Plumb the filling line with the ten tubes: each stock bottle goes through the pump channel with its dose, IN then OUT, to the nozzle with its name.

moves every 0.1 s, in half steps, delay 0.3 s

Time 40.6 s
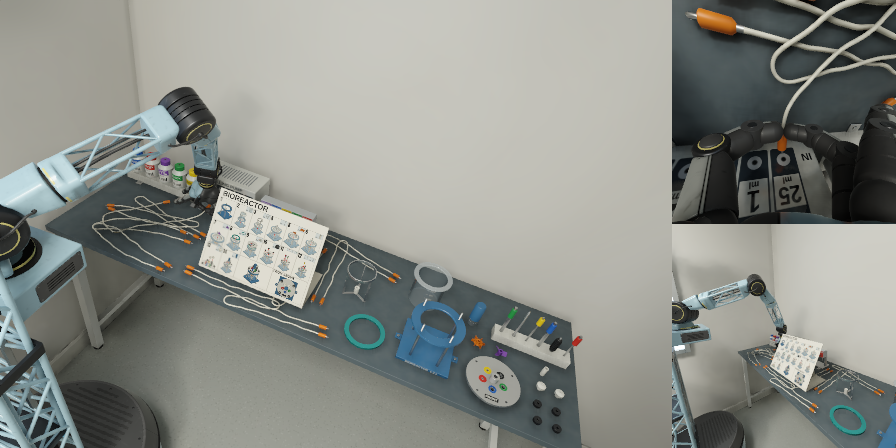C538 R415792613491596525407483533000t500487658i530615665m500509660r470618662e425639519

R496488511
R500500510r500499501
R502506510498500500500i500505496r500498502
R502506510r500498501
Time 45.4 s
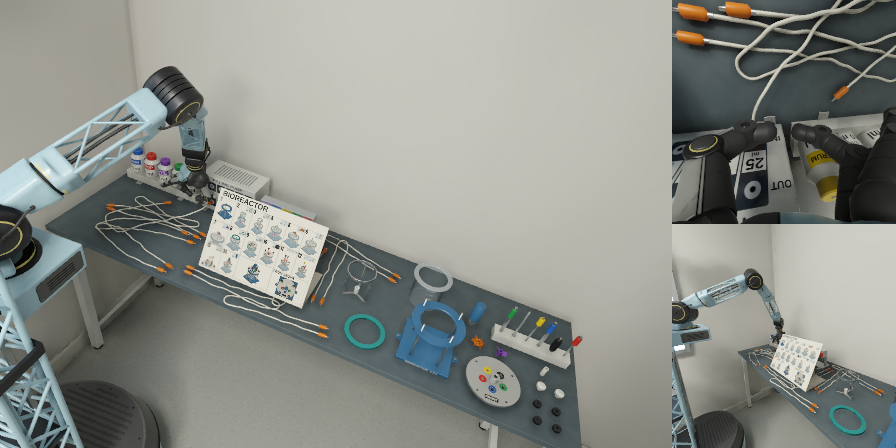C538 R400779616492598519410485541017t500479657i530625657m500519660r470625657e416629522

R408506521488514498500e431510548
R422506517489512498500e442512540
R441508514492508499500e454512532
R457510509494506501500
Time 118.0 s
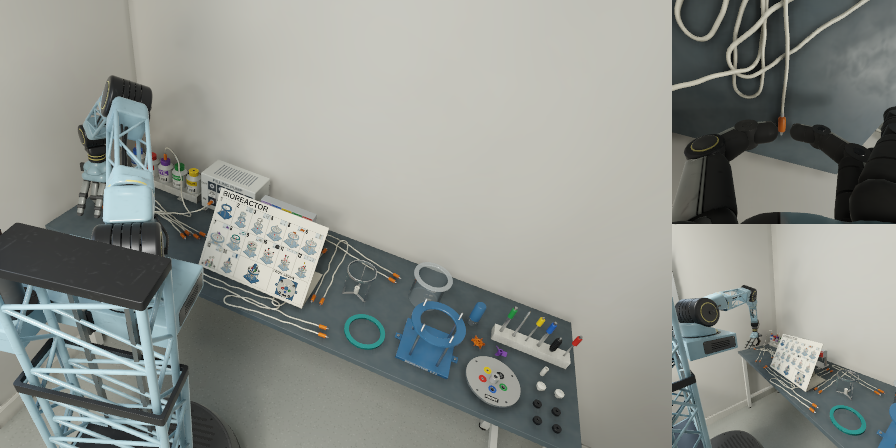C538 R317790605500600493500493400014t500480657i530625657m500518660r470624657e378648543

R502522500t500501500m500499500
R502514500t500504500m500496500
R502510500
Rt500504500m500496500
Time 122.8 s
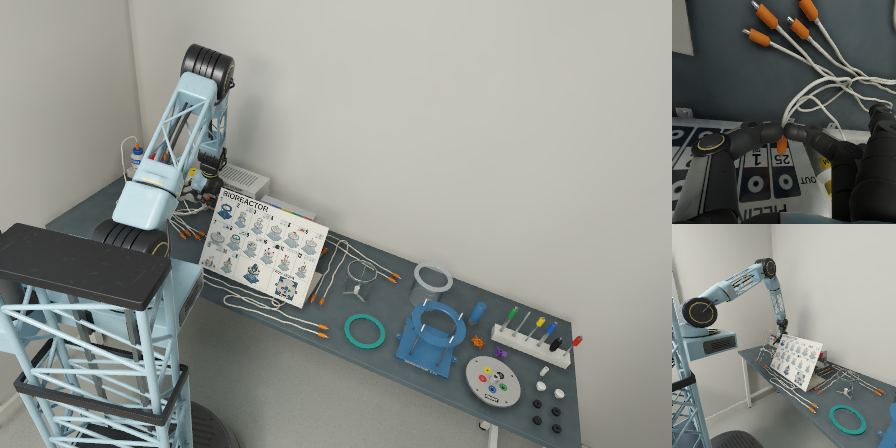C538 R419779608485596523404481519000t500487658i530614665m500509661r470615665e436613532

R499546506
R500524502
hold
R500500500
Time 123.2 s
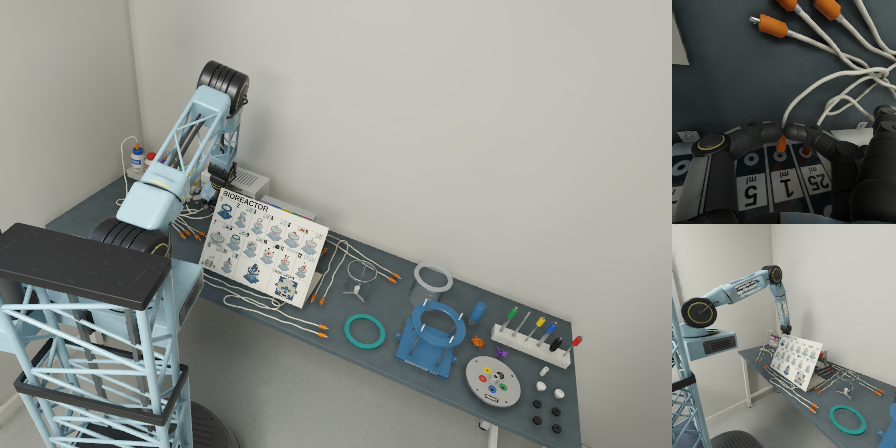C538 R424791610484596524406478527000t500486658i530618663m500509661r470619662e445624536

hold
R500498500
R500492502498500500500
R498484502494502501500
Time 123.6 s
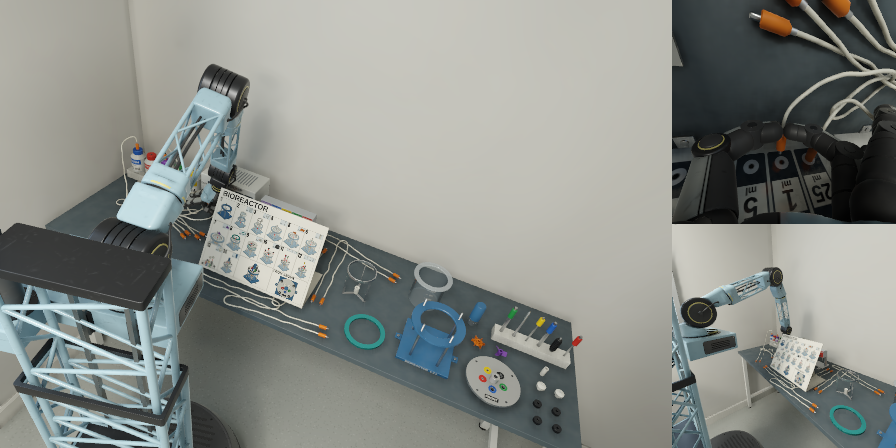C538 R424793610484596524406478527000t500486658i530618663m500509661r470619662e445626538

R498482502492504501500i500499500e476488500
R498484502492504501500e476490502
R499492506i500499501r500500499e488498502
R502500510i500499501e497506505
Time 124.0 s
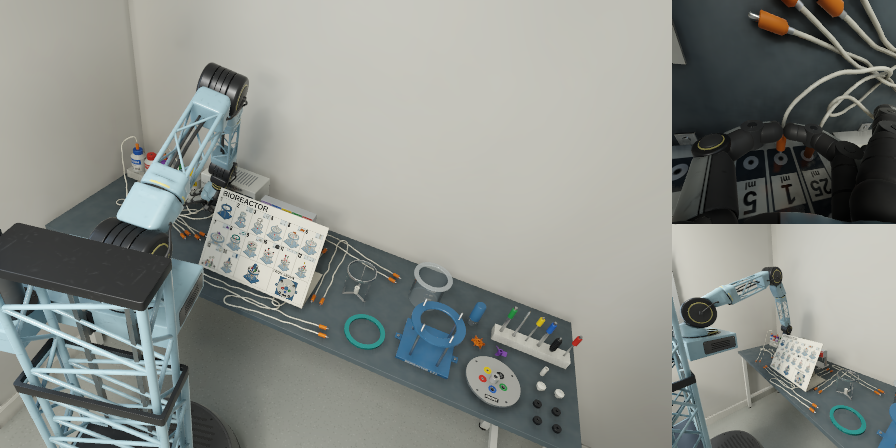C538 R424791610484596522407478529000t500486658i530618663m500509661r470619662e444626537

R504506510e499510504
R502506510r500503498e499510504
R502506510e499512506
R502504512i500499500e501508504
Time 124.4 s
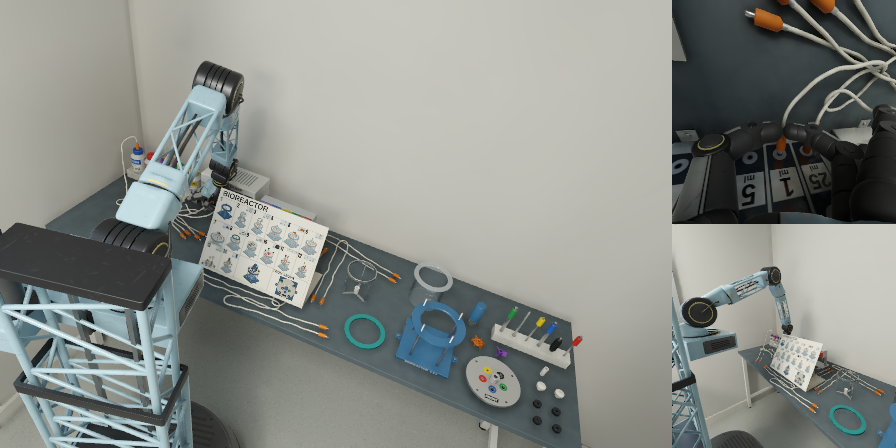C538 R424790612484597519407478531000t500486658i530616664m500509661r470615665e441625538

R504498510504498497500
R505492505508498497500
R505486507510496496500
R508486509508496497500r500501499
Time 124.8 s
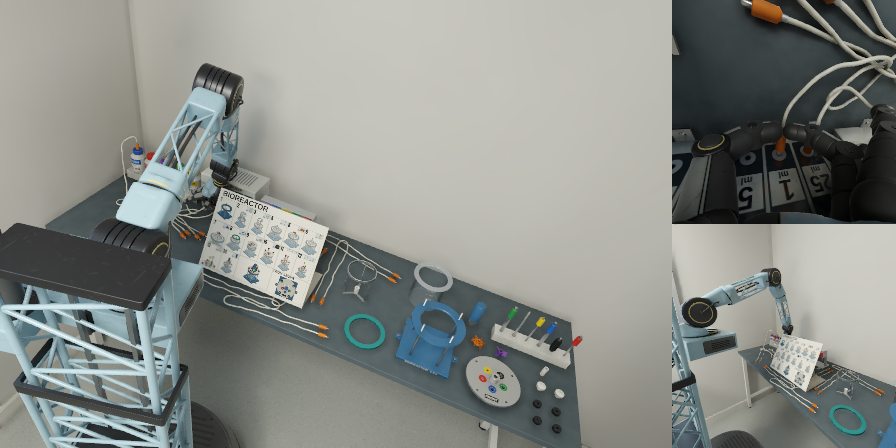C538 R424791613484597519407479530000t500486658i530614665m500508661r470617663e441627539

R508490509506498499500i500500501
R506492509
Rt500505497
hold
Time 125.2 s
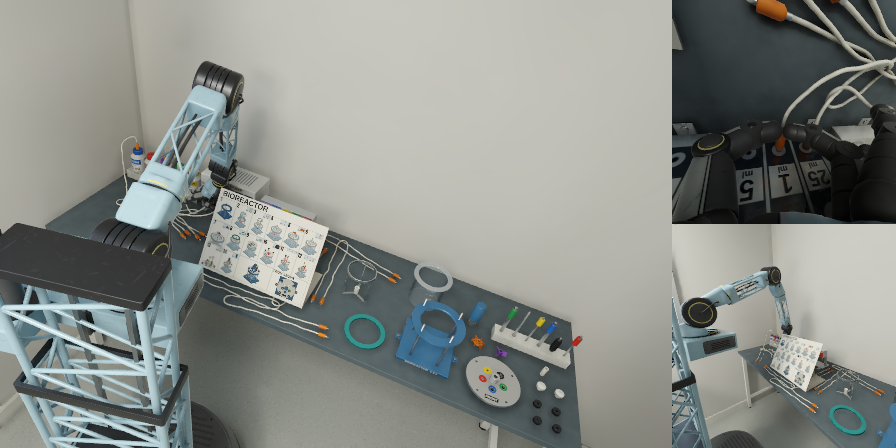C538 R425790613485596523406479527000t500486659i530614665m500508660r470617664e441625538

Rt500506496m500493496
Ri500499501r500502498
Rt500507496i500498501m500492496r500501499
Rt500507495m500491495r500501499
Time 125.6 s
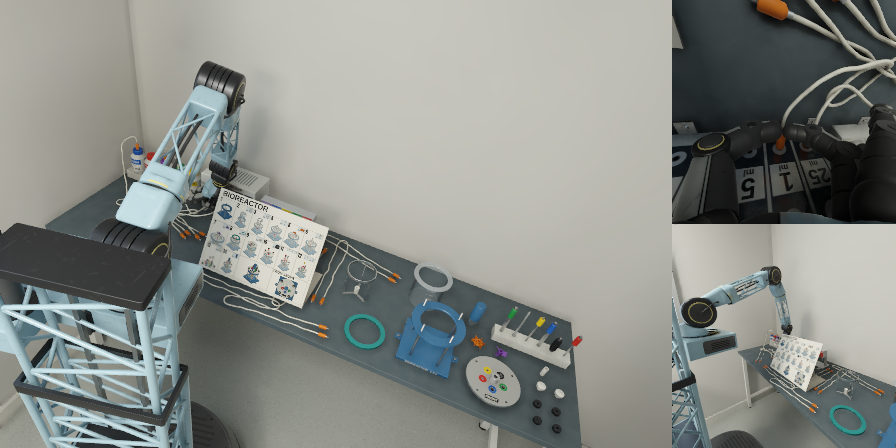C538 R425790613485596524406479527000t500486660i530614665m500508660r470615665e443625537

Rt500508495m500490494r500501499
Ri500496502
Ri500494504m500489494r500501499
Rt500509494i500493504m500488493
R504496510
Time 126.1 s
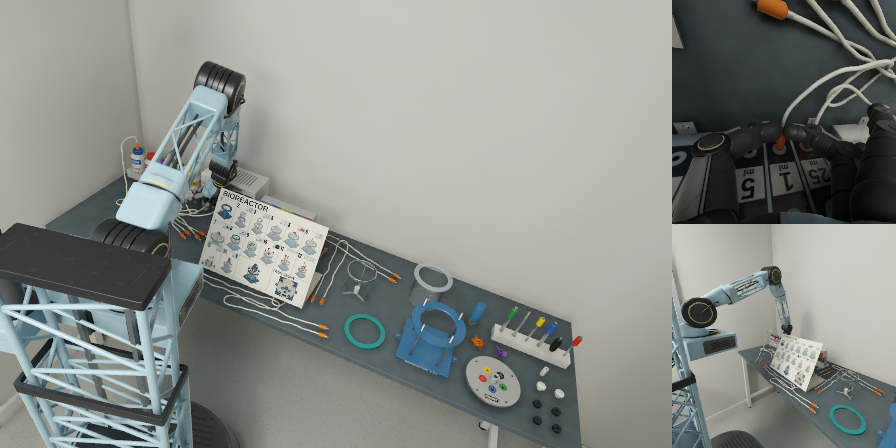C538 R425790613485596524406479527000t500486659i530612667m500508660r470612668e443625537

R507494515t500510493i500499500m500487492r500505496
R509494521i500503498m500486491r500506495
R514494526t500511493i500504498m500485491r500507495
R514496526i500504498
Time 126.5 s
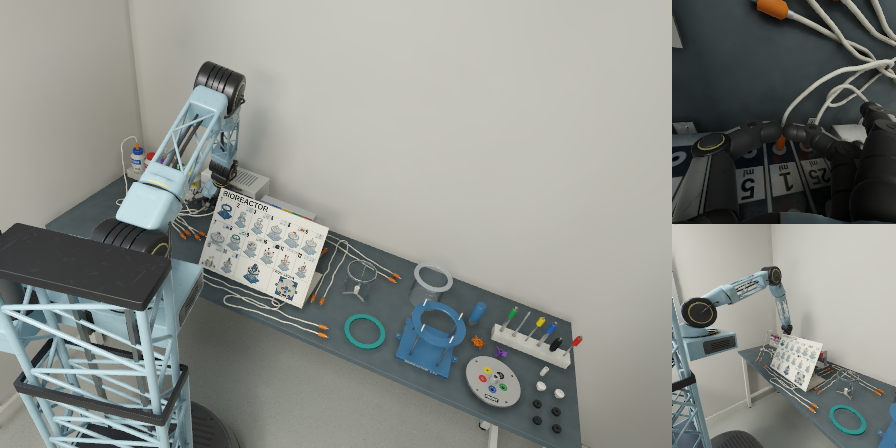C538 R425790613485596524406479527000t500486659i530605671m500508660r470609670e443625538

R514494526m500484490
R514492526t500512492m500483490
R514486526
R516480526t500513492i500499500m500482489
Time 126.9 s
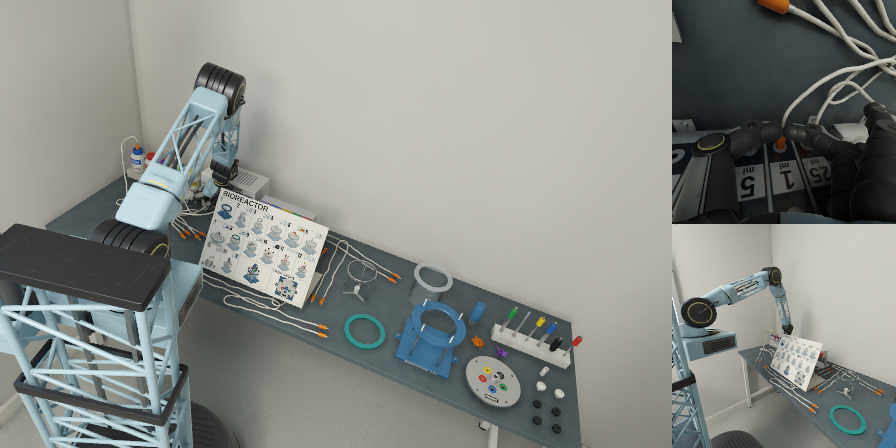C538 R426790614485596523406479527000t500486659i530609669m500508660r470613667e443626538

R516484526
R514490526t500514490i500499501m500480487r500499500
hold
Rt500515490i500498501m500478486
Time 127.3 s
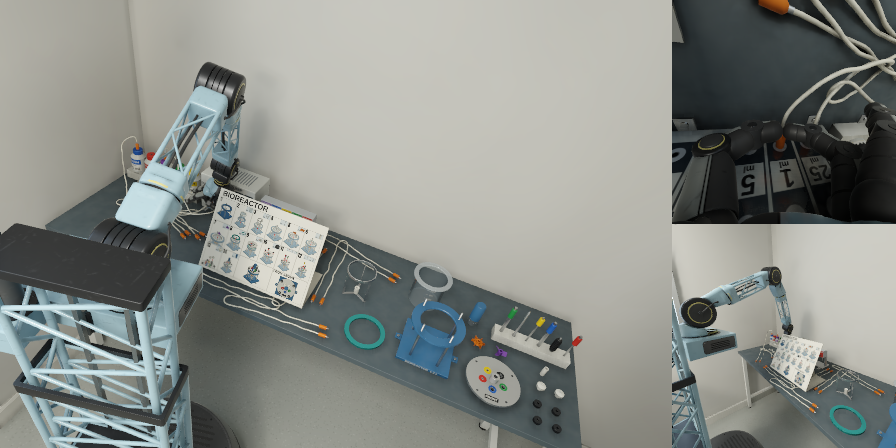C538 R426789614484596522406478527000t500486660i530609669m500508660r470616665e443625538

hold
Rt500516489i500498501m500477485r500504497
R514492526m500477484r500503498
R508494515502500498500t500511491i500503498m500483488r500507495
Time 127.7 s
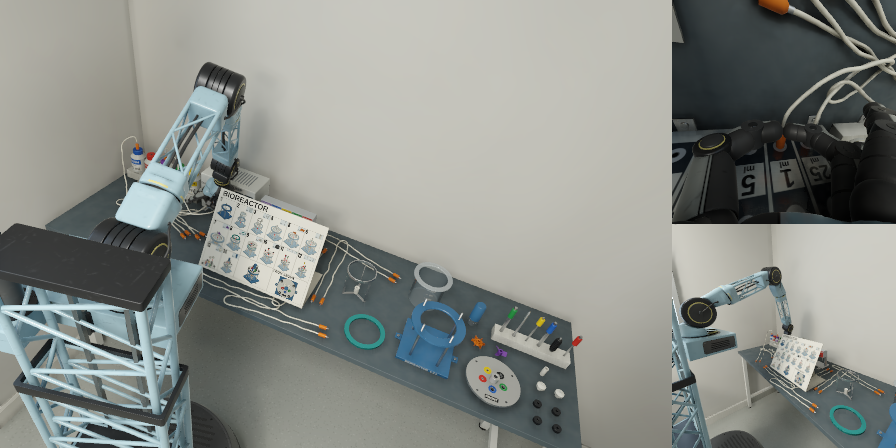C538 R426789614484596523406478527000t500487660i530607670m500508660r470609669e443625538

R500498502t500502495i500511493m500496495r500508494
R500498498500500500500t500495498i500517488m500507499r500513489
R499498496t500493499i500515489m500510500
R497498496m500511501r500509492
Rt500496500m500506501
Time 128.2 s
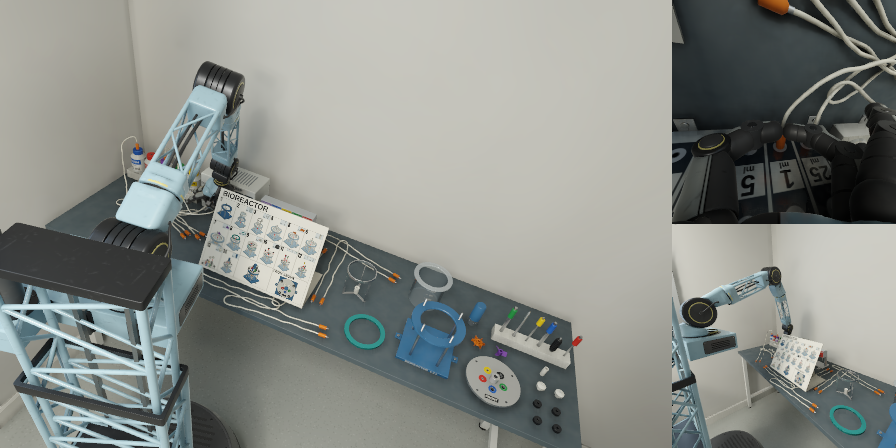C538 R426789614485596523406479528000t500486659i530613666m500509659r470615665e442625538

Rt500499500m500501501r500503497
Rr500503497
Rm500499500
Rr500503497
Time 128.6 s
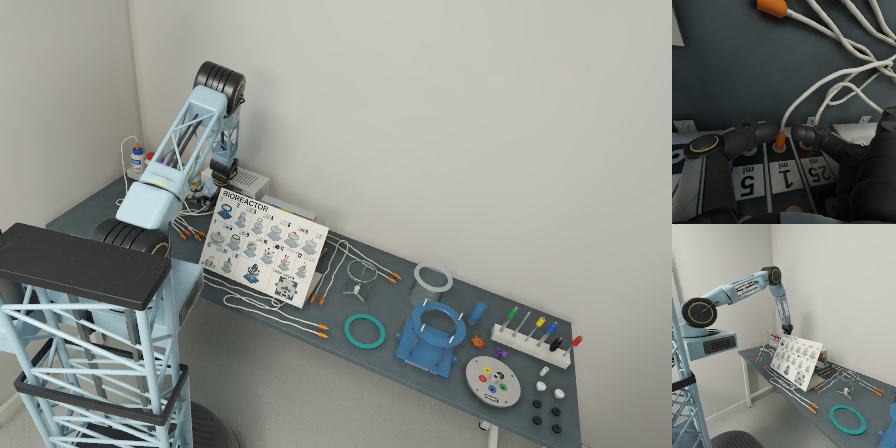C538 R425789614485596522406479528016t500480658i530624657m500519660r470620661e442625538

R501492496t500497500m500503500
R505476491t500494500m500506500r500503497
R508458485t500492500m500507500r500504497
R507444479t500494500
R502430475498506498500m500503500
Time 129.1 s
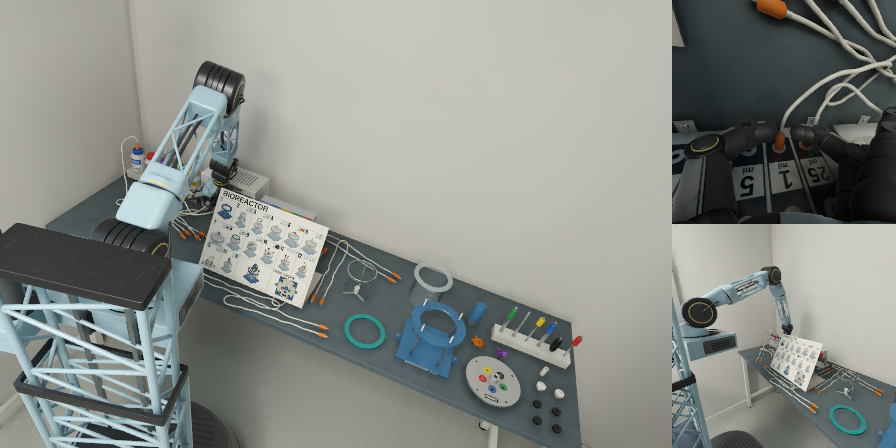C538 R425789614485596522406479527015t500480658i530624657m500518660r470618663e442624537

R499418480493514497500r500505496
R493410485489520496500r500505496
R490406487485526494500r500504496
R490406487484532490500e393438465
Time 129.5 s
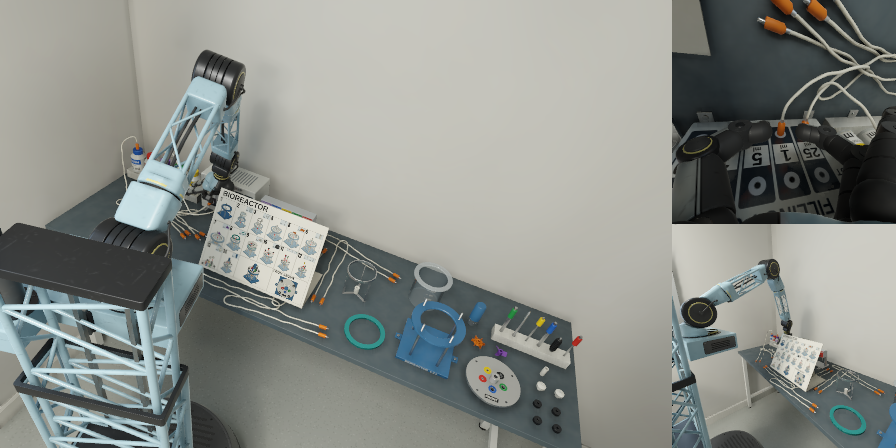C538 R426777609486596522407479529029t500473658i530624657m500525660r470620662e442614531

R488406486484536488500r500503497e387446464
R486412486484536488500r500503497e399456464
R490422487486532490500e418466469
R494436489488526490500
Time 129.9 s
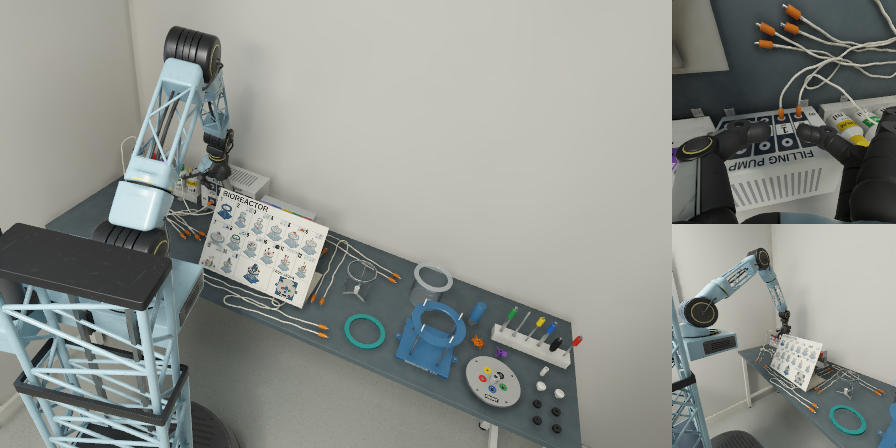C538 R425758606493598516413486548030t500472658i530624657m500525660r470622660e426599524

R494450491490520491500
R495468495495514495500r500503497
R496486499497506496500
hold
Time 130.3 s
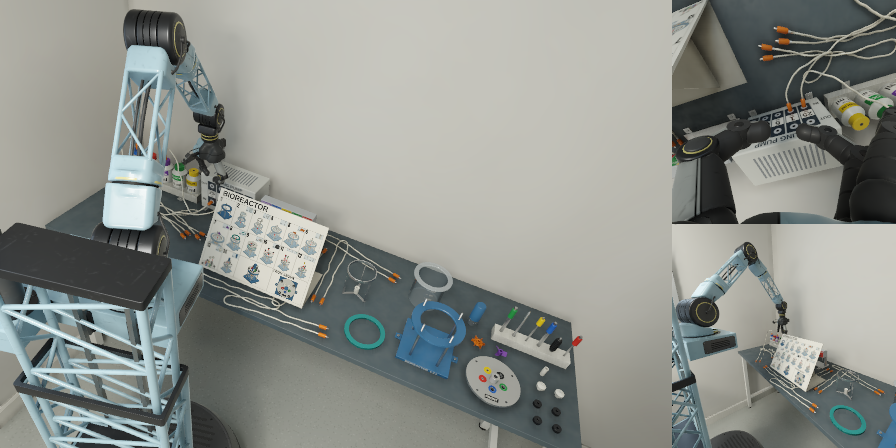C538 R423741602502600508426496567030t500472658i530624657m500525660r470621661e409591516

R500500502r500503497
R502500502500500500500
Rt500498503i500499501m500502502
Rt500487512i500492506m500514511r500498502
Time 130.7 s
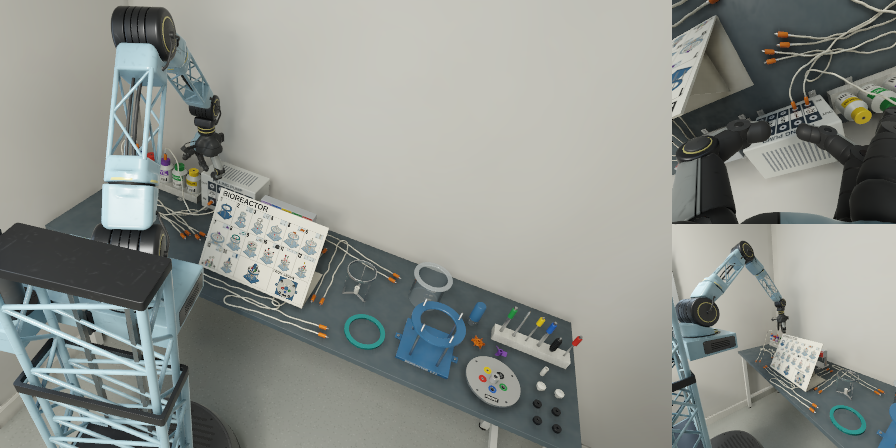C538 R422737601505600505431500572030t500472658i530624657m500525660r470620661e404590515

Rt500464521i500482514m500538520r500487509
Rt500445516i500475516m500555516r500477513
Rt500452508i500474514m500550506r500480511
Ri500481509r500484508
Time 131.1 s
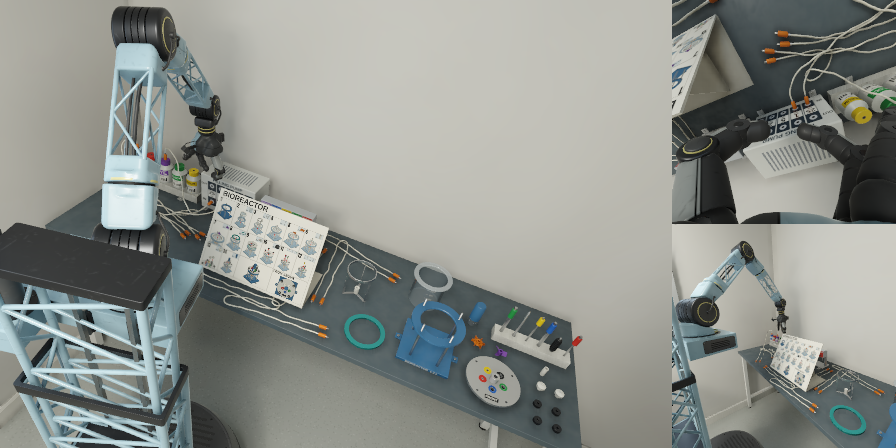C538 R423737602505600505431500572032t500471659i530624658m500526661r470618663e405590515

Rt500483496m500513497
Rm500504499r500495502
hold
R502490498500502500500t500500499i500496500m500497500r500496500
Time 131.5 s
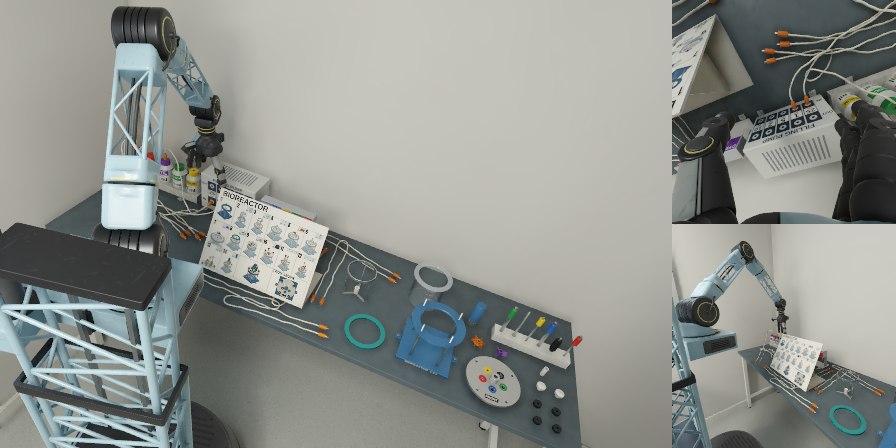C538 R422737602505600505431500572147t500416678i530594676m500586679r470596676e405590515

R506470497t500505500i500493500m500493500r500493500
R511452492498506502500t500509500i500490500m500490500r500491500
R522440486494512503500t500511500i500490500m500490500r500490500
R543442477492520503500t500510500i500490500m500489500r500490500
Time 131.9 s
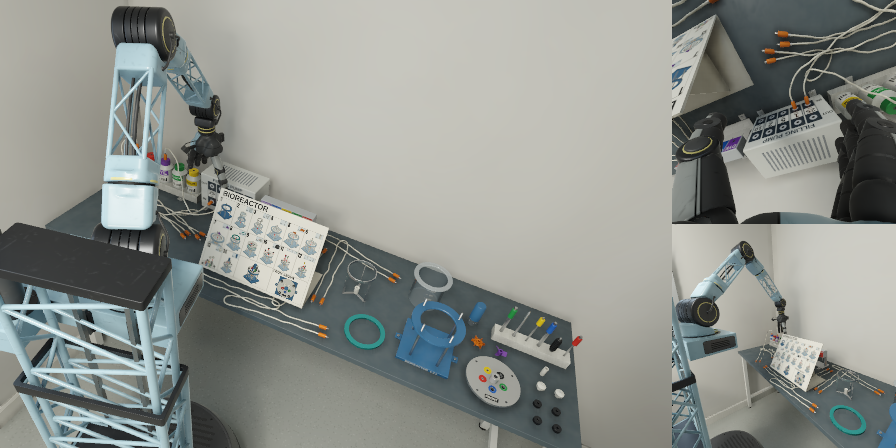C538 R423736602505600505431500572152t500409676i530590678m500590678r470590678e405589515

R571458462487532506500t500508500i500490500m500489500r500489500
R591476449483544507500t500507500i500489500m500489500r500489500
R599488447481546507500t500506500i500489500m500489500r500489500
R597496446481546505500t500506500i500489500m500489500r500489500
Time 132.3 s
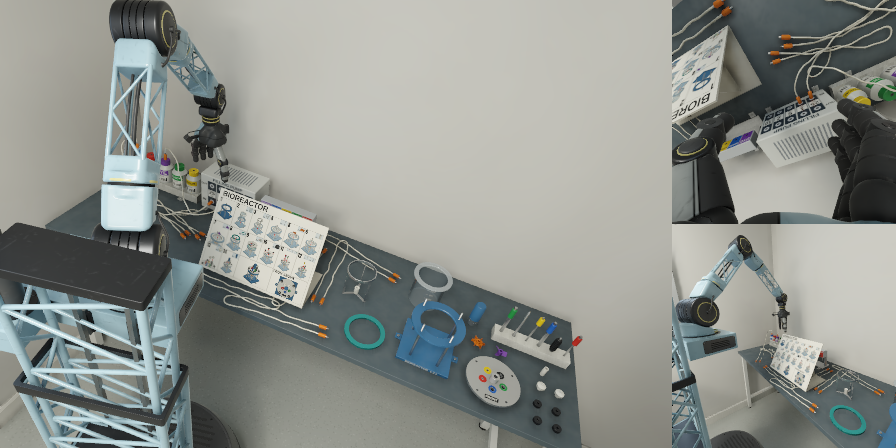C538 R427725599504600502437501578133t500420676i530577678m500577679r470577679e407584509

R595502446480546501500t500507500i500489500m500489500r500489500e529516518
R597506446478546500500t500508499i500488500m500489500r500489500e526522524
R595508446478546500500t500509499i500488500m500489500r500489500e531524527
R597508446477546498500t500509500i500488500m500489500r500489500e535528529
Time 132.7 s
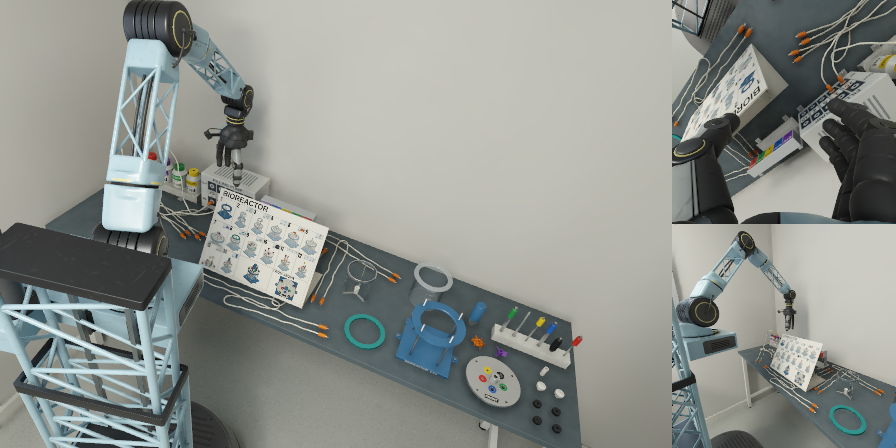C538 R447721587498599489466509593112t500428677i530564678m500563678r470564678e416583509

R597508446477544496500t500510500i500489500m500488500r500489500e535532529
R591508449477540496500t500510500i500488500m500488500r500488500e535534531
R578506457481536495500t500511500i500489500m500489500r500488500
R565506463483530495500t500510500i500495500m500495500r500495500
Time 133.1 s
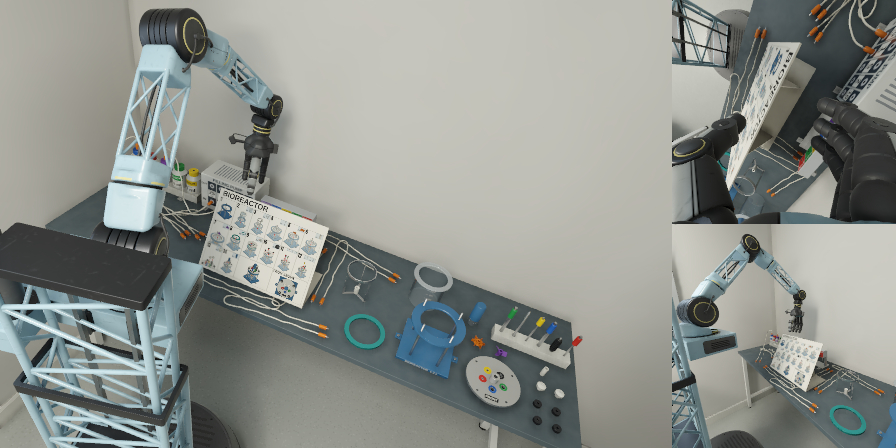C538 R467723575492597476499524597091t500437676i530550678m500550678r470551678e422588514

R550504472487522494500t500510500i500495500m500496500r500495500
R535502480491514495500t500511500
Rt500512500
R504500497t500507499i500495499m500495499r500494499
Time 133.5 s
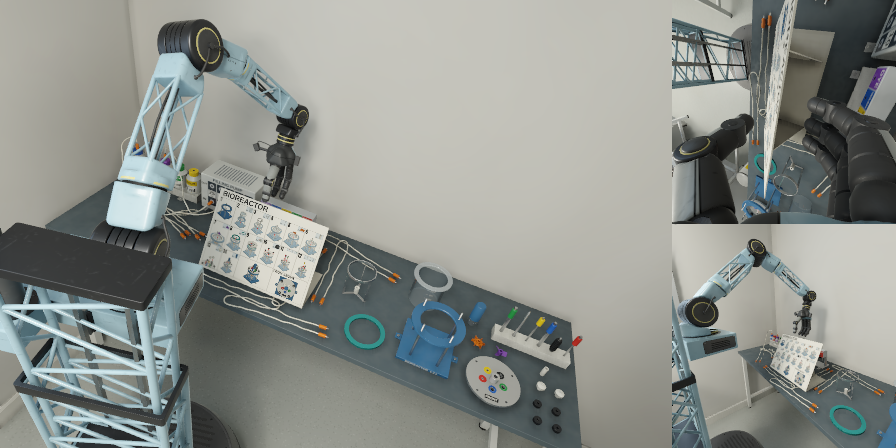C538 R483724566487593466524536590069t500446676i530539678m500539678r470539679e430594519

Rt500501500i500499500m500499500r500499500
Rt500502500i500501500
R499506496t500505500i500499500m500498500r500498500
R496516490t500509500i500495500m500494500r500494500
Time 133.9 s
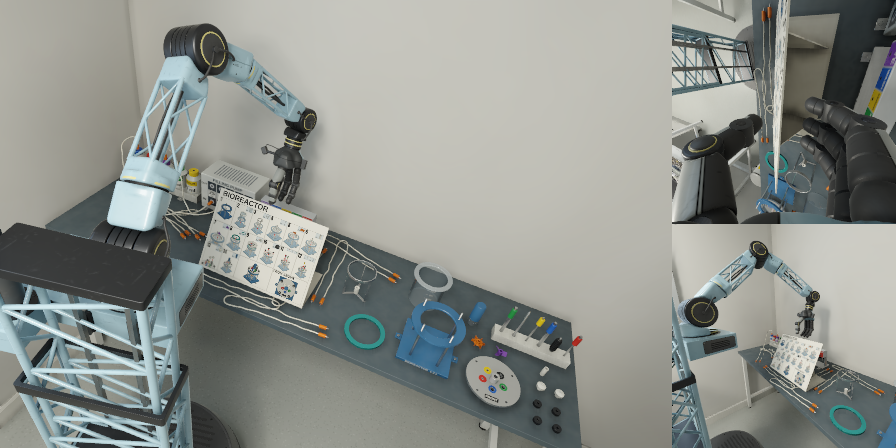C538 R489724562485591462532540586055t500458676i530536678m500536678r470536679e432596521

R493528485t500511500i500491500m500491500r500491500
R493538481t500512500i500490500m500495500r500494500
R492544477498500500500t500505500i500495500m500495500r500494500
R490544477t500505500i500496500m500495500r500495500
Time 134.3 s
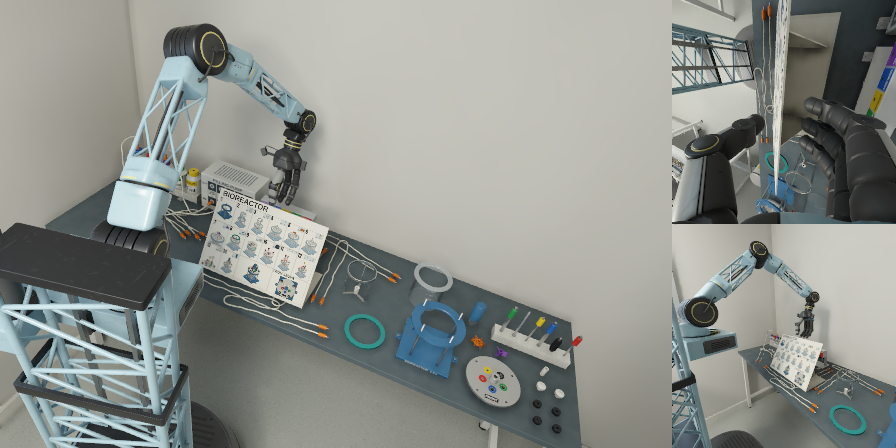C538 R489726561486592462532540586047t500463676i530533678m500533678r470533678e432596521

R490544477t500504498m500496499r500497499
R493538479t500501500i500499500m500499500r500499500
R495532481t500501500m500499500r500499500
R496524487t500504499i500498499m500498499r500497499e493508507
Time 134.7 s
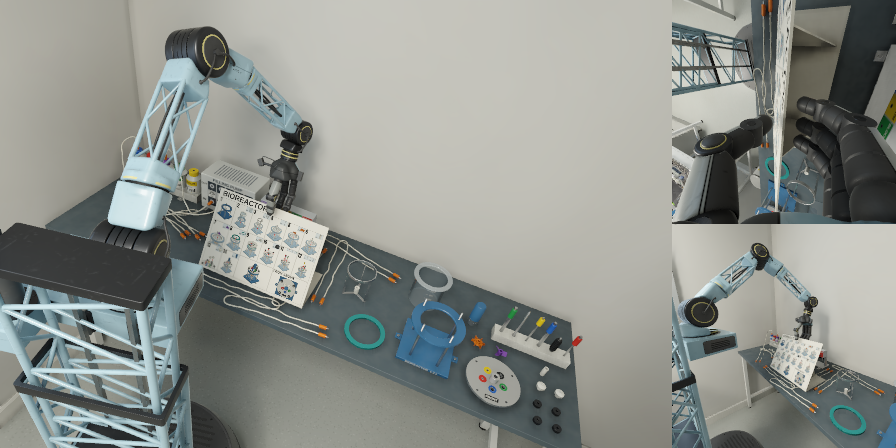C538 R487734558486591461532541585032t500472676i530525678m500527678r470526678e432599523

R496516490t500499500i500499500m500500501r500499500e493506505
Rt500501500m500499500
Rt500499501
Ri500499500m500498500r500499500
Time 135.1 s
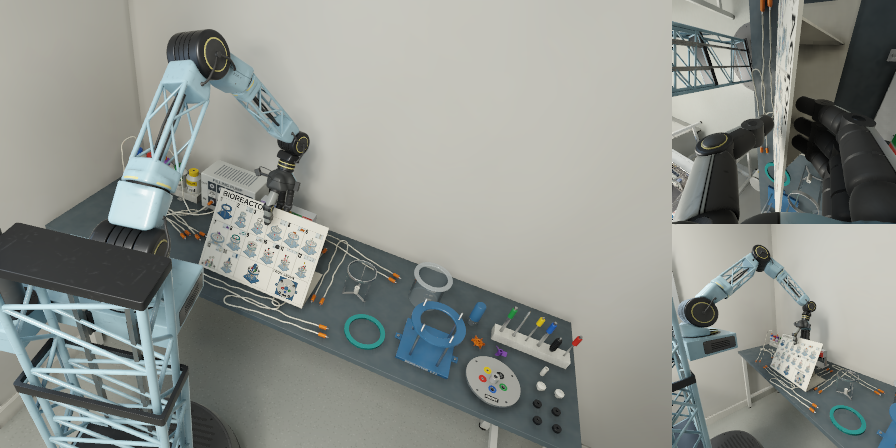C538 R486742553486591461532541585026t500474676i530523678m500524678r470523678e432600524

Rt500503500i500496500m500495500r500496500
Rt500505500i500495500m500495500r500495500
R500500500t500505500m500495500r500495500
Rt500505500i500495500m500495500r500495500
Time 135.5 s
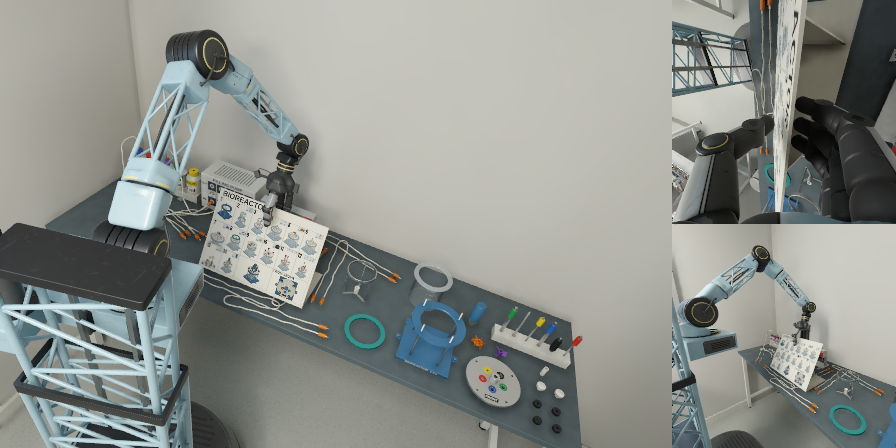C538 R485743553486591461532541585025t500475676i530523678m500523678r470522678e432601524

Rt500505500i500495500m500495500r500495500
Rt500505500i500495500m500495500r500495500
Rt500505500i500495500m500495500r500495500
Rt500505500i500495500m500495500r500495500
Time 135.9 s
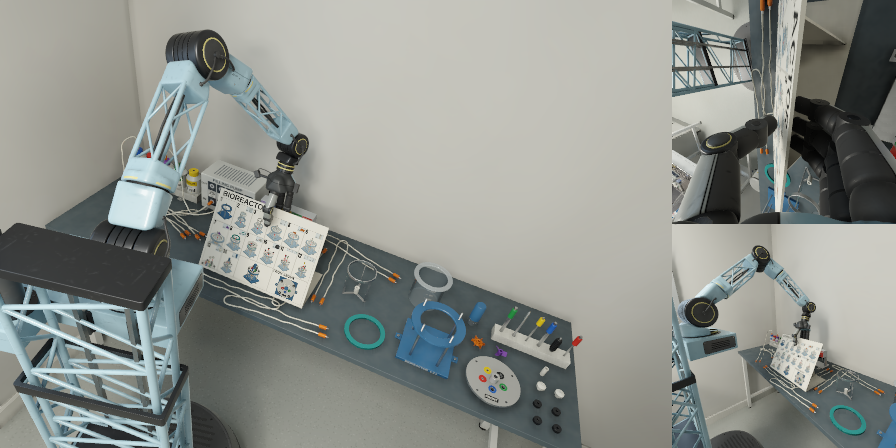C538 R485743553486591461532541585016t500479676i530518678m500518678r470518678e432601524

Rt500505500i500495500m500495500r500495500
Rt500499500i500495500m500495500r500495500
Rt500502499i500500499m500499499r500500499
Rt500505498i500499499m500498499r500499499
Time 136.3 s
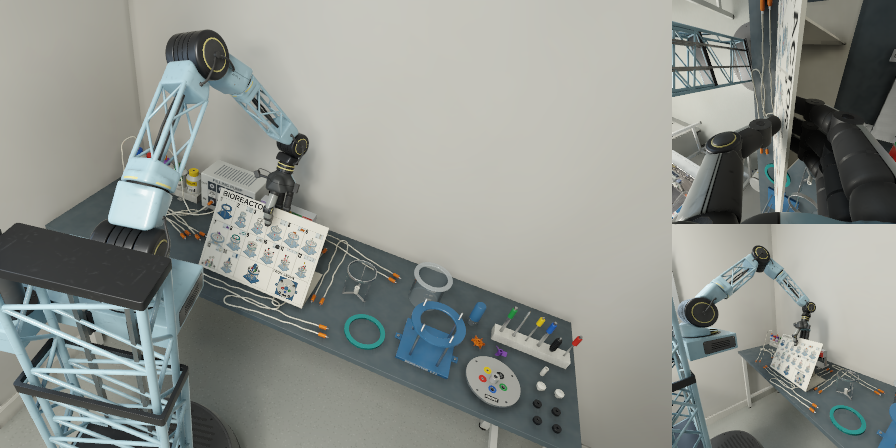C538 R485743553486591461532541585004t500484676i530512678m500511678r470511678e432601524

Rt500510496i500498498m500498498r500498498
Ri500496498m500497498
Rt500509496i500495498m500495498r500496498
hold
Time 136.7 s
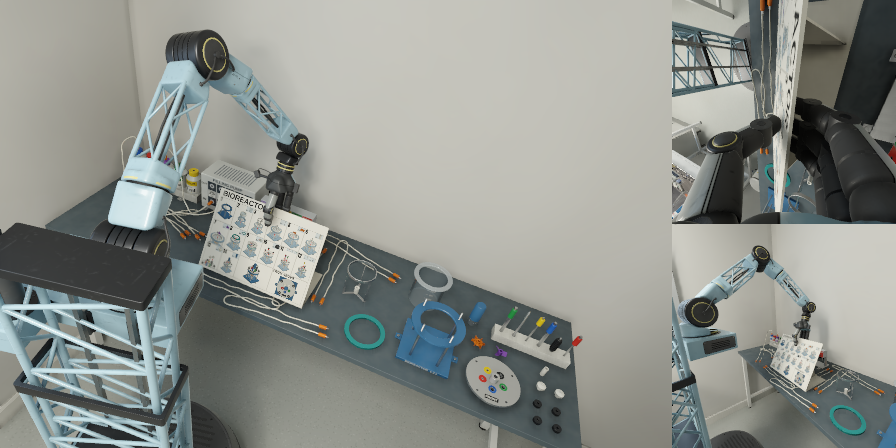C538 R485743553486591461532541585000t500485676i530510678m500509678r470509678e432601524

Rt500508497
Rr500496499
Rt500509496
R500492500t500511495i500494498m500494498r500494498
R500484500502500500500t500512495
R500474500m500493497
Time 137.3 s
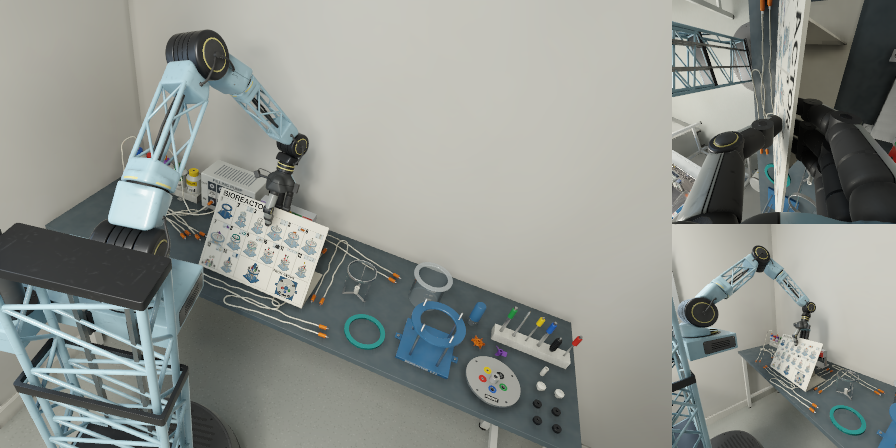C538 R485743553486591461532541585000t500487675i530510677m500509678r470508677e432601524

R500468500
R500466502
R500466502
R500476500
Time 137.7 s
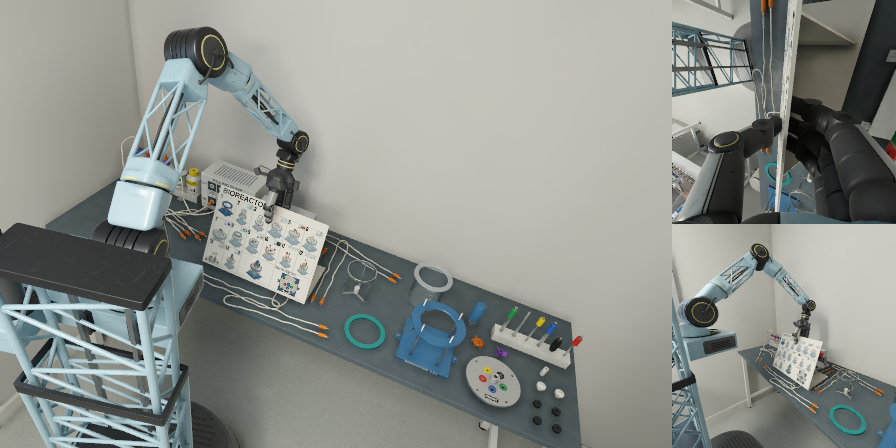C538 R485739553486592462532540586000t500487675i530510678m500509678r470508677e431599523

hold
hold
hold
R496498487
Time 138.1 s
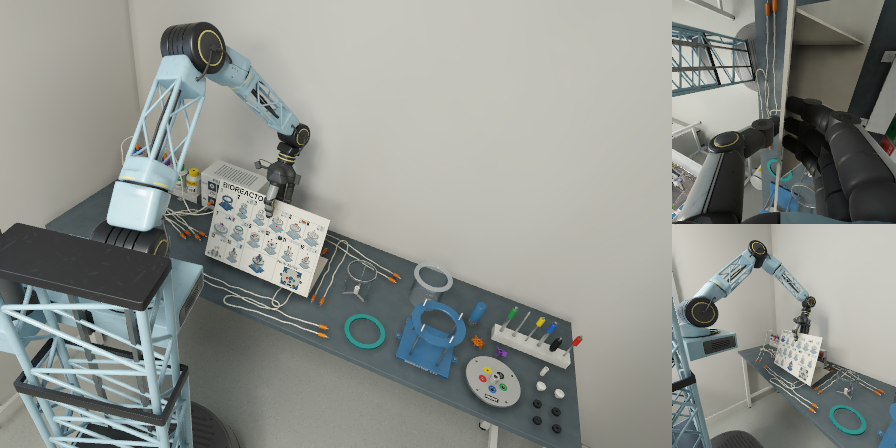C538 R485734553486592463532540586000t500487676i530509678m500509678r470508677e430595520

R490496473
R486496462
R484496454
R481498446
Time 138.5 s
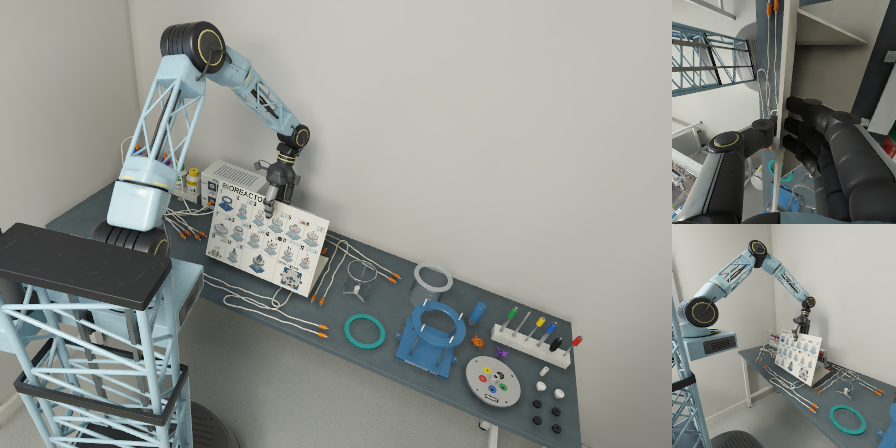C538 R485734551486592462532540586000t500487676i530510678m500509678r470508677e430595520

R481498442
R480502440
R481504444498500500500e485482482
R483512456
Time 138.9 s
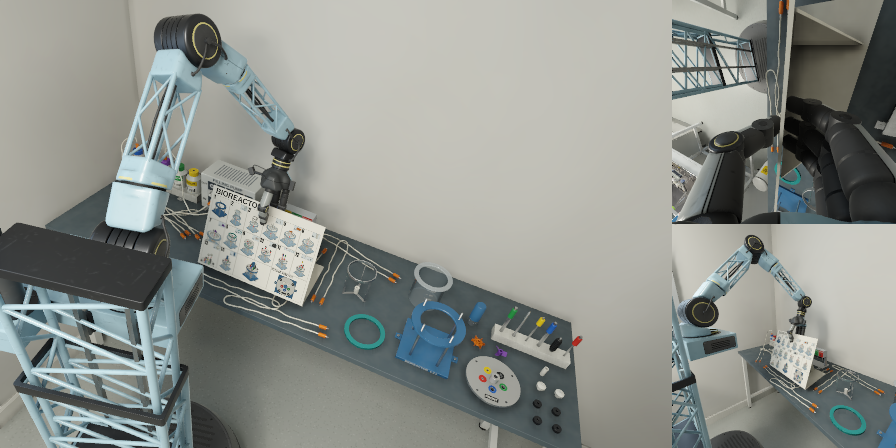C538 R481734541486592463532540586000t500487676i530510678m500509678r470508677e429590515

R487518472
R495520485
R499520496
R504518512
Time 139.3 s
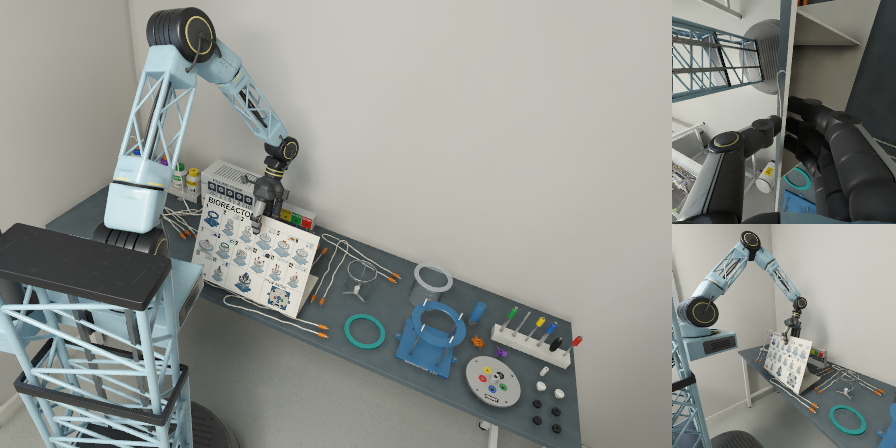C538 R477736530486591462532540586000t500487676i530510678m500509678r470508677e426586511

R508516523
R510518527m500494498r500492497
R510518525
R506514513
